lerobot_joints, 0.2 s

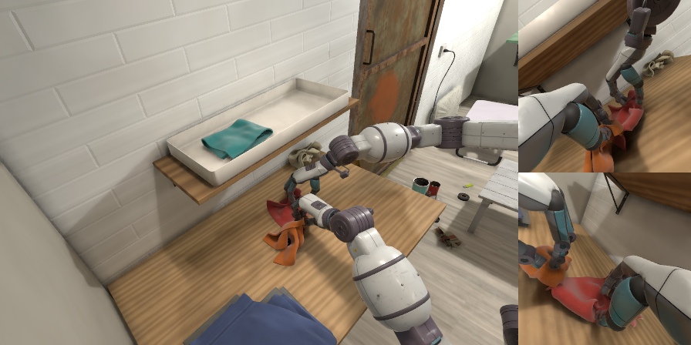R joints 92 40 -62 87 49 -52 32, 923 -153 62, 14 13 -98, 95 26 17, 37, tips 21 30 153, 30 86 155, 6 88 154. L joints 73 20 -37 99 29 -58 12, 873 -19 99, 37 -19 -91, -77 48 -41, 1, tips 22 -50 151, 31 -70 154, 6 -72 155. Torso joints 373. Base. Camera 689 638 844, 36 -71 -61, -92 -37 -11
{"right_j1.pos": 92.3, "right_j2.pos": 39.7, "right_j3.pos": -61.9, "right_j4.pos": 87.1, "right_j5.pos": 49.2, "right_j6.pos": -52.5, "right_j7.pos": 31.8, "right_grip.pos": 31, "right_thumb_x.pos": 21.4, "right_thumb_y.pos": 29.5, "right_thumb_z.pos": 153.3, "right_index_x.pos": 29.8, "right_index_y.pos": 86.1, "right_index_z.pos": 154.6, "right_middle_x.pos": 5.7, "right_middle_y.pos": 87.5, "right_middle_z.pos": 154.3, "left_j1.pos": 72.6, "left_j2.pos": 20.2, "left_j3.pos": -37.0, "left_j4.pos": 98.6, "left_j5.pos": 29.0, "left_j6.pos": -58.1, "left_j7.pos": 12.1, "left_grip.pos": 0, "left_thumb_x.pos": 22.2, "left_thumb_y.pos": -50.0, "left_thumb_z.pos": 151.0, "left_index_x.pos": 30.7, "left_index_y.pos": -70.0, "left_index_z.pos": 154.0, "left_middle_x.pos": 6.2, "left_middle_y.pos": -71.9, "left_middle_z.pos": 154.8, "t1.pos": 373.3, "forward.pos": 0.0, "left.pos": 0.0, "turn_left.pos": 0.0}

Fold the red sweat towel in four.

{"right_j1.pos": 93.0, "right_j2.pos": 36.9, "right_j3.pos": -62.7, "right_j4.pos": 82.3, "right_j5.pos": 50.9, "right_j6.pos": -53.4, "right_j7.pos": 29.5, "right_grip.pos": 29, "right_thumb_x.pos": 21.8, "right_thumb_y.pos": 33.0, "right_thumb_z.pos": 152.5, "right_index_x.pos": 29.8, "right_index_y.pos": 83.9, "right_index_z.pos": 154.1, "right_middle_x.pos": 5.7, "right_middle_y.pos": 86.6, "right_middle_z.pos": 154.3, "left_j1.pos": 72.6, "left_j2.pos": 20.3, "left_j3.pos": -36.9, "left_j4.pos": 98.6, "left_j5.pos": 29.1, "left_j6.pos": -58.0, "left_j7.pos": 12.0, "left_grip.pos": 0, "left_thumb_x.pos": 25.1, "left_thumb_y.pos": -76.8, "left_thumb_z.pos": 139.0, "left_index_x.pos": 29.1, "left_index_y.pos": -49.3, "left_index_z.pos": 145.0, "left_middle_x.pos": 6.7, "left_middle_y.pos": -60.0, "left_middle_z.pos": 149.2, "t1.pos": 373.3, "forward.pos": -0.1, "left.pos": 0.0, "turn_left.pos": 0.0}
